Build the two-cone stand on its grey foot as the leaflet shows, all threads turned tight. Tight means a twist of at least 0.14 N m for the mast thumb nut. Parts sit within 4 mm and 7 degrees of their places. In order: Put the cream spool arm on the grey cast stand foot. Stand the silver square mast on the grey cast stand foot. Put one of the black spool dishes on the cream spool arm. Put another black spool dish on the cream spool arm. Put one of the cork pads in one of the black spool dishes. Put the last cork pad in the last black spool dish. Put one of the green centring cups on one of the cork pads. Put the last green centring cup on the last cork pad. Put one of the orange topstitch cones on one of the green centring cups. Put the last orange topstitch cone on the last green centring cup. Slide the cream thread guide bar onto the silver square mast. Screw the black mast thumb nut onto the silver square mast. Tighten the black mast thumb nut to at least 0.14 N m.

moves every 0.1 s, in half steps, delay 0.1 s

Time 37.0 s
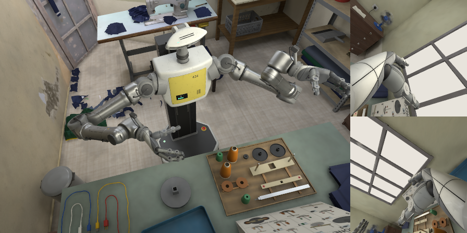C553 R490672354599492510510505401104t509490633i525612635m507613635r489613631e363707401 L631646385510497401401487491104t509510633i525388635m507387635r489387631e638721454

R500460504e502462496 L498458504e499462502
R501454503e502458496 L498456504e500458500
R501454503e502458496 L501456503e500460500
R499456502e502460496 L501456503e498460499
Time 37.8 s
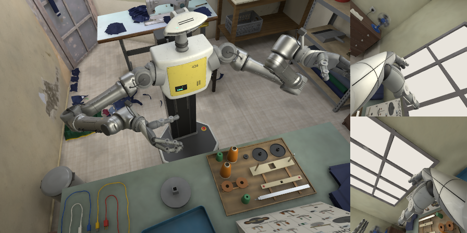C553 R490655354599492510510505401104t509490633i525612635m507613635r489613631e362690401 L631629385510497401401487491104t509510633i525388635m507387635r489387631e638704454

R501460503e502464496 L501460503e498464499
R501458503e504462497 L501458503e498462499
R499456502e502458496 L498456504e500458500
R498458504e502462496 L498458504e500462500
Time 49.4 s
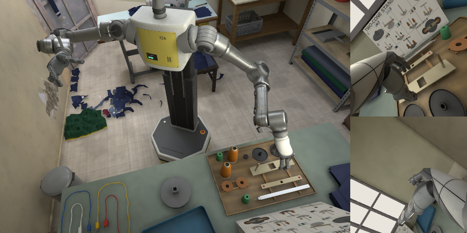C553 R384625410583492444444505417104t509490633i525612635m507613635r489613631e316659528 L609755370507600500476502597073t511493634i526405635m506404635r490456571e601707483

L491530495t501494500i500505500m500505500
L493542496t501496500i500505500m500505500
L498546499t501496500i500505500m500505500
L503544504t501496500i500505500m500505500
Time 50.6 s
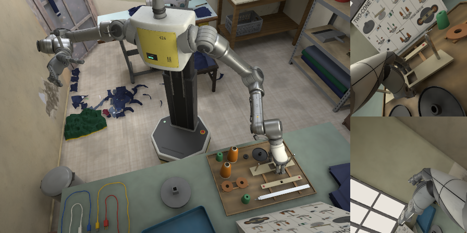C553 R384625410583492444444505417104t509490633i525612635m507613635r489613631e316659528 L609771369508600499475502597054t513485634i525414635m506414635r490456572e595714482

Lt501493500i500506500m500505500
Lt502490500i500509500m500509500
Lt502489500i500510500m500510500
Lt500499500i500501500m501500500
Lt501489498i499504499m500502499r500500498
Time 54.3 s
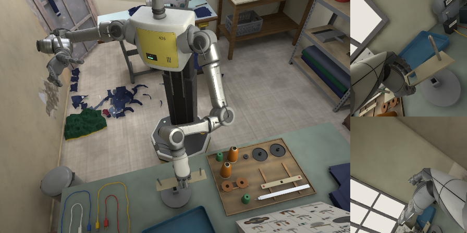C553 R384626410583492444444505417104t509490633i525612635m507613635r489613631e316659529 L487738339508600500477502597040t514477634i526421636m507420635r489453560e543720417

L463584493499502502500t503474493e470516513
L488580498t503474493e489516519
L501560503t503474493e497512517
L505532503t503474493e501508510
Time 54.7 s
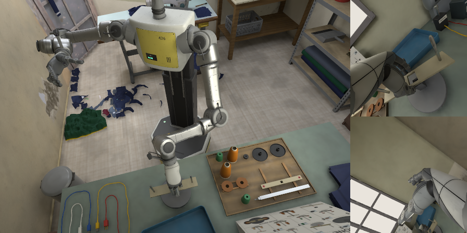C553 R384626410583492444444505417104t509490633i525612635m507613635r489613631e316659529 L479752337508600500478502597040t514477634i526421636m507420635r489453560e536723419

L505512503t503474493
Lt503474493
Lt503474493
Lt503474493
Lt503474493
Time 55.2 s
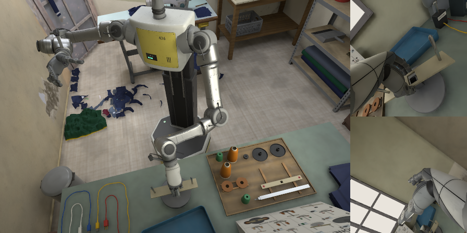C553 R384626410583492444444505417104t509490633i525612635m507613635r489613631e316659529 L479757337507600499478502597040t514477634i526421636m507420635r489453560e536724420

Lt503474493
Lt503474493
L503496502t503474493
L506498501t503474493
Lt503474493m499513497
Lt503474493
Lt504474493
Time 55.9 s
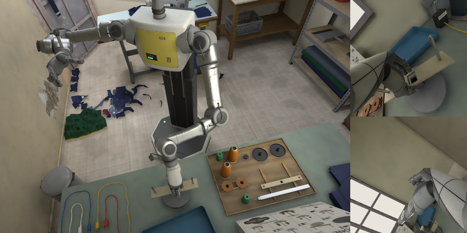C553 R384626410583492444444505417104t509490633i525612635m507613635r489613631e316659529 L480757337507600499478502597040t514477634i526421636m507420635r489453560e537724421

Lt504474493m499513496
L501498503499498502500t504474493
L504504505499496506500t504474493
L506510506501496507500t504474493
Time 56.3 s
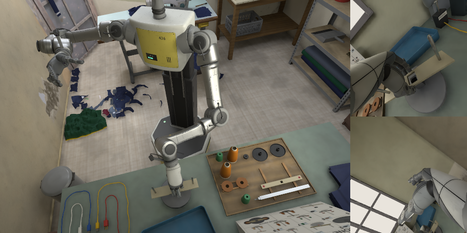C553 R384626410583492444444505417104t509490633i525612635m507613635r489613631e316659529 L480757337507600499477502597040t514477634i526421636m507420635r489453560e536724421

L505512503501498507500t504474493
L503512502t504474493
L503512502t503474493
L502508501t503474493
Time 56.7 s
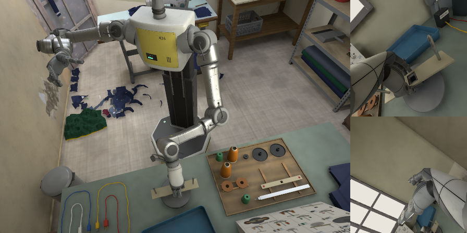C553 R384626410583492444444505417104t509490633i525612635m507613635r489613631e316659529 L480760338503600500475501597040t514477634i526421636m506420635r489453560e537725423

Lt503474493
Lt503474493
Lt503474493
Lt503474493
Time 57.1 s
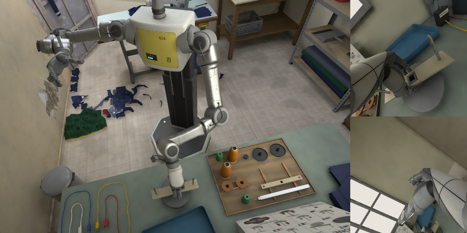C553 R384626410583492444444505417104t509490633i525612635m507613635r489613631e316659529 L480761338503600499475501597040t514477634i526421636m506420635r489453560e537726423

L501506503t503474493
L501522503501502498500t503474493
L501530503t503474493
L502526501t503474493
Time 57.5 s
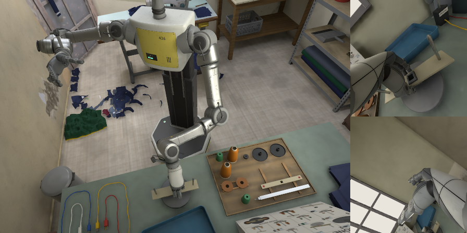C553 R384626410583492444444505417104t509490633i525612635m507613635r489613631e316659529 L480763338503600500476501597040t514477634i526421636m506420635r489453560e537726424

L502514501t503474493
Lt503474493
Lt503474493
Lt503474493
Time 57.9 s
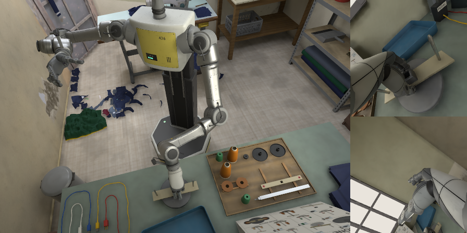C553 R384626410583492444444505417104t509490633i525612635m507613635r489613631e316659529 L480768338504600500476501597040t514477634i526421636m506420635r489453560e536727424

Lt503474493
L502498501t501486497i500507498m500507498
L502498501501500498500t500499500i500500501m500501500
Lt500501500i500499500m500499500
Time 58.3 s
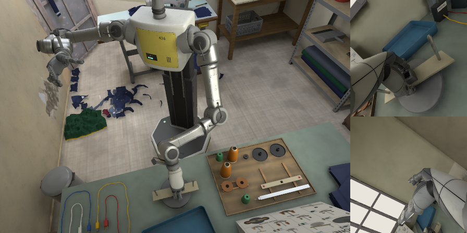C553 R384626410583492444444505417104t509490633i525612635m507613635r489613631e316659529 L480768338504600500476501597040t514477634i526421635m506420635r489453560e536727424

hold
Lt500500499i500499500m500499500
Lt500501500i500499500m500499500
Lt499505500i500495500m500495500
Lt499505500r500502505
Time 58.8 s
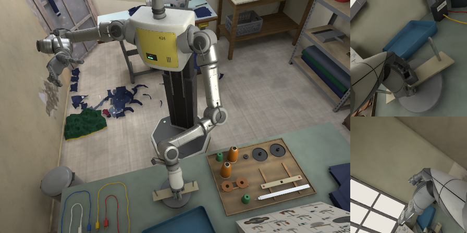C553 R384626410583492444444505417104t509490633i525612635m507613635r489613631e316659529 L480767338504600500476501597045t514479634i526418636m507418636r489453560e536726424

L502486501i500498500m500497500r500503507
L501466503t500501500r500503507
L501440503501500503500m500501500r500501506e505486482
L502416501e506480473
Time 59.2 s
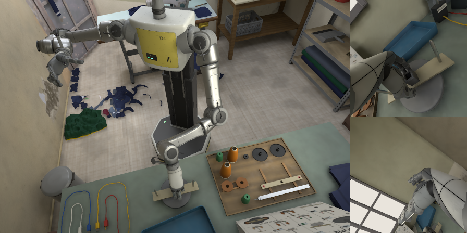C553 R384626410583492444444505417104t509490633i525612635m507613635r489613631e316659529 L480765338504600500476501597053t513484634i526415636m507414636r489457567e536726424

L512402500e506476469
L525396500r500500501e511474472
L553414500501500498500e530476480
L583444498e555482496
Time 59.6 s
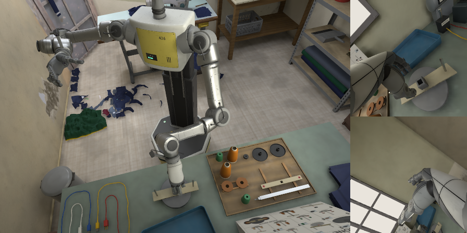C553 R384626410583492444444505417104t509490633i525612635m507613635r489613631e316659529 L482746338503600500476501597052t513484634i526415636m507415636r489457571e538722419

L607476498501500498500
L616496498501500498500
L617508499502500497500
L616512498
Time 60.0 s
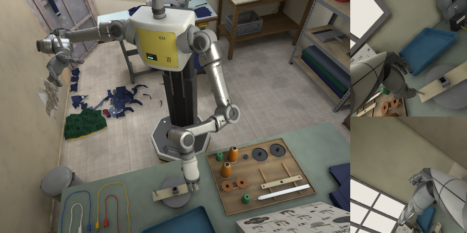C553 R384625410583492444444505417104t509490633i525612635m507613635r489613631e316659529 L501739337504600500476501597052t513484634i526415636m507415636r489457571e552720421

L614512497e577484531
L614510497501500498500
L616510498
L616510498499500497500
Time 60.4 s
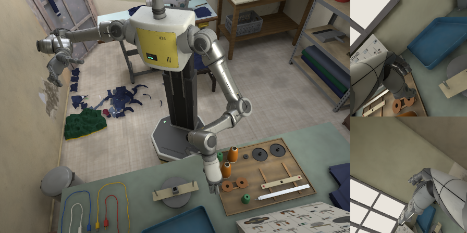C553 R384626410583492444444505417104t509490633i525612635m507613635r489613631e316659529 L525742336506600502477500597052t513484634i526415636m507415636r489457571e568717428

L616510498
L613510499499500497500
L613510499
L613510499499500497500e551470528
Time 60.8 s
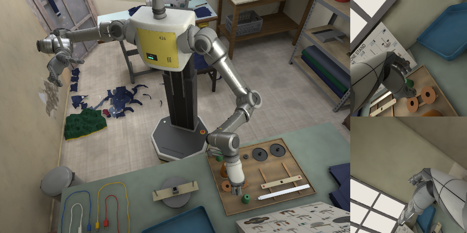C553 R384625410583492444444505417104t509490633i525612635m507613635r489613631e316659529 L549744335507600502477500597052t513484634i526415636m507415636r489457571e581713436

L616510498
L616508498499500497500
L613508499
L611510498499500497500
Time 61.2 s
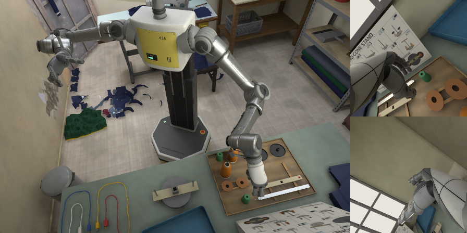C553 R384625410583492444444505417104t509490633i525612635m507613635r489613631e316659529 L573747334508600502477500597052t513484634i526415636m507415636r489457571e591707442

L613510499
L613510499499500497500
L605508501
L588506498499500497500
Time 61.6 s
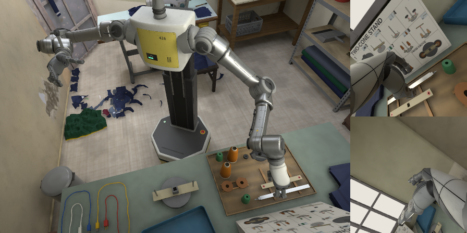C553 R384625410583493444444505417104t509490633i525612635m507613635r489613631e316659528 L596749334509600502477500597052t513484634i526415636m507415636r489457571e597701445

L562504500
L530500500
hold
hold
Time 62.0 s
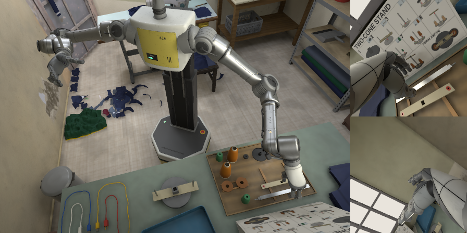C553 R385625410583493444444505417104t509490633i525612635m507613635r489613631e316659528 L610750333510599502478500597052t513484634i526415636m507415636r489457571e599698445

hold
hold
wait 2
L498498503
L496496503
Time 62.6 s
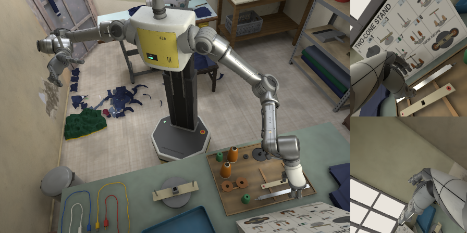C553 R385625410583493444444505417104t509490633i525612635m507613635r489613631e316659528 L610750333510599502477500597052t513484634i526415636m507415636r489457571e599698445

hold
hold
hold
L503520504t501496500i500504500m500504500
L504540505t501493500i500508500m500507500
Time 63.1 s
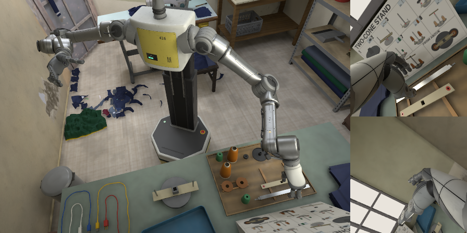C553 R385625410583493444444505417104t509490633i525612635m507613635r489613631e316659528 L609750333510599502477500597052t513484634i526415636m507415636r489457571e599698445

L504554505t502490500i500511500m500510500
L503554502500502500500t502490500i500511500m500511500
L503550504t502490500i500506500m500506500
L504542505t501497500i500505500m500505500
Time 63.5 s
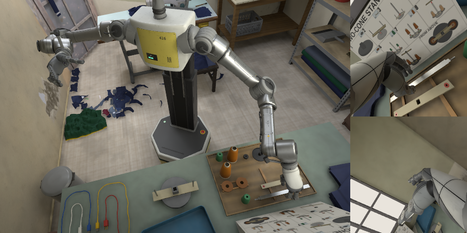C553 R385625410583493444444505417104t509490633i525612635m507613635r489613631e316659528 L610761334510599503478500598032t515474634i526426636m507426636r489457571e596702445

L503534504t501497500m500504500
L503524504t500498499i499504499m500502499
L501512503t501489497i499507498m500505498r500500498
Lt500499500i500500499m500501500r500500501
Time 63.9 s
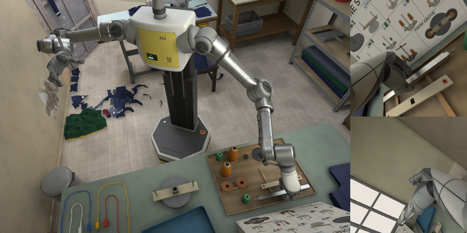C553 R385625410583493444444505417104t509490633i525612635m507613635r489613631e316659528 L611768334510599503478500598021t515469634i526432636m506431635r489457571e593705444

Lt500497500i500502500m500502500r501500500
Lt500491498i499505499m500504499r500499498
Lt501483494i499510497m500509496r500500497
Lt501484494i499510497r500500497
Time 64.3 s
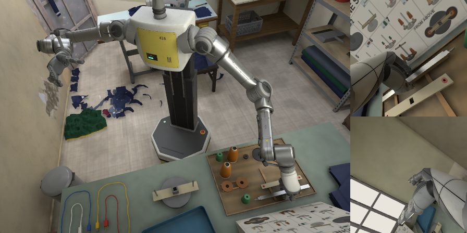C553 R385625410583493444444505417104t509490633i525612635m507613635r489613631e316659528 L611769334510599502478500598013t516464633i525434635m506434635r489456570e593705444

L499494502t501484495i499510497m500508497r500500497
L496480503499500502500t501484495r500500497
L489464503498500503500t501483494i498510497m499508497r500500497
L470448504499500511500t501482494i498510497m499509497r500499497
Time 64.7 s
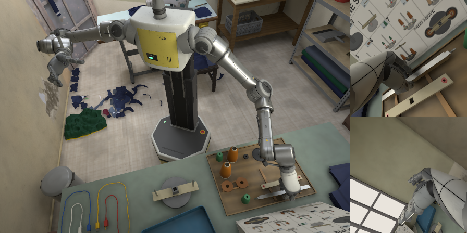C553 R385626410583493444444505417104t509490633i525612635m507613635r489613631e316659528 L611768334510599502478500598011t516463633i526436635m507435634r489456566e593705445

L447438505496500519500t501483494r500499497e517484511
L425436504494500527500t501483494r500499497e513490514
L409442507493500533500t501482494r500499498e506500515
L400448506491500536500t501482494e499510513
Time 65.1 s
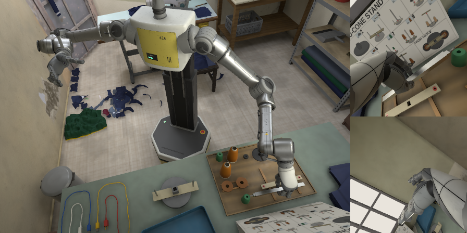C553 R385625410583493444444505417104t509490633i525612635m507613635r489613631e316659528 L601757334498600499478500598011t516463633i525436635m507436635r489455562e597703448

L399448505491500536500t501482494r500498499
L399450505493500537500t501482494
L399450505493500537500t501482494
L400450506493500537500t501482494
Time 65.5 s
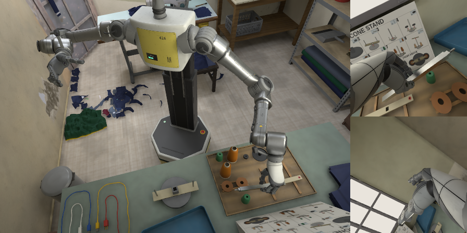C553 R385625410583492444444505417104t509490633i525612635m507613635r489613631e316659528 L579747335474596494478500598011t516463633i525436635m507436635r489453560e596706451

L398452507491502536500t501482494
L399452505491502536500t501482494
L399452505491500536500t501482494
L399452505492500539500t501482493
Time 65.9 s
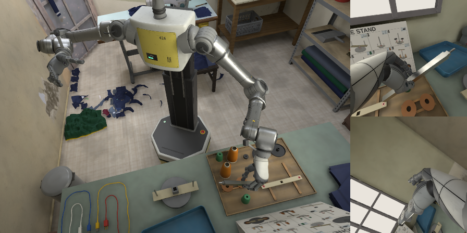C553 R385625410583492444444505417104t509490633i525612635m507613635r489613631e316659528 L557738336451586489478500598011t516463634i525436635m507436635r489453560e591712453

L398454507492500539500t501482493
L400456506491500536500t501482493
L400454506491500536500t501483494
L399454505491502536500t501483494
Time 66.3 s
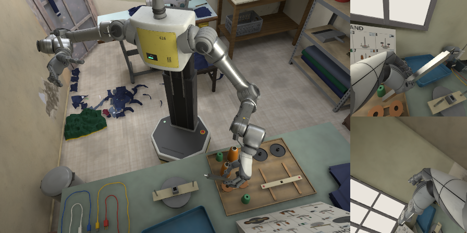C553 R384625410583493444444505417104t509490633i525612635m507613635r489613631e316659528 L536728336430570484478500597011t516463633i526436635m507436635r489453560e583720453

L399456505491502536500t501483494
L399456505492500535500t501483494
L399458505491500536500t501483494
L398456507491500536500t501483494
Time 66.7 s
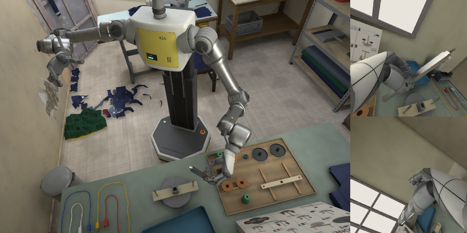C553 R384626410583493444444505417104t509490633i525612635m507613635r489613631e316659528 L514718337415549481478500598011t516463633i525436635m507436635r489453560e570728452

L398462507491500536500t501483494
L396476506491500536500t501483494
L399502505492500535500t501483494
L425542504494500527500t501483494
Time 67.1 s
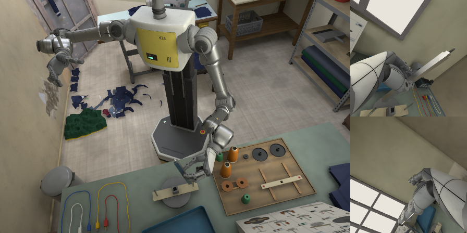C553 R384626410583492444444505417104t509490633i525612635m507613635r489613631e316659528 L492710337406525478478501598011t516463633i525436635m507436635r489453560e551737452

L457576503496500516500t501483494
L486578504498500508500t501483494
L501558503t501483494i498511496
L506532501t501483494
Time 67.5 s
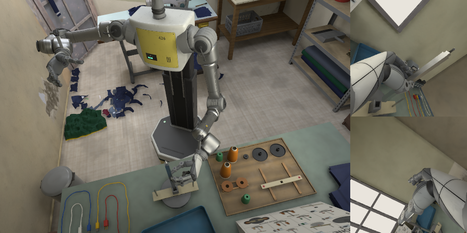C553 R384626410583492444444505417104t509490633i525612635m507613635r489613631e316659529 L480722338403511478478501598011t516463633i525436635m507436635r489453560e542740457

L503512502t501483494
Lt501483494
Lt501483494
L502498501t501483494
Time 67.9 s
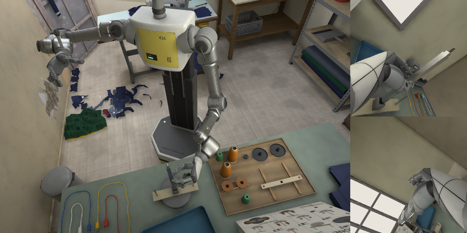C553 R384626410583492444444505417104t509490633i525612635m507613635r489613631e316659529 L480726338403511478478501598011t516463633i525436635m507436635r489453560e543740458

Lt501483494
Lt501483494
Lt501483494
L503498502t501483494
L506498501t501483494
Lt501483494m499509496
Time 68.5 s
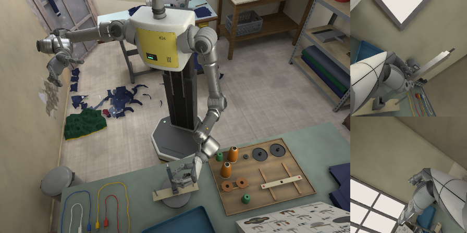C553 R384626410583492444444505417104t509490633i525612635m507613635r489613631e316659529 L480726338403511478478501598011t516463633i525436635m507436635r489453560e543740458

Lt501483494
Lt501483494
Lt501483494
L501500503t501483494
L503506504499496502500t501483494
